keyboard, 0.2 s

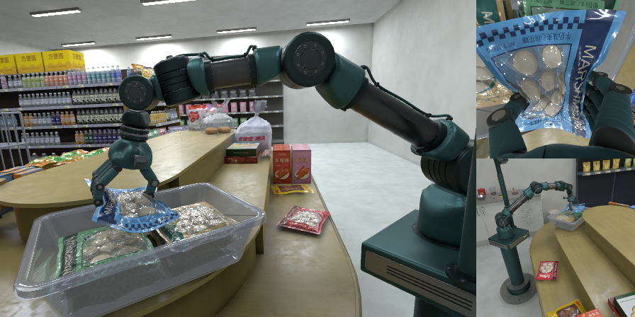R -276 208 596, -27 96 -2, -82 -24 -53, 85, tips 0 -54 144, 35 51 146, 12 49 147, -12 50 147, -35 52 147. Camera 534, -1 20 98, 100 4 0

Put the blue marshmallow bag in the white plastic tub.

> a15 f21 s24 x3
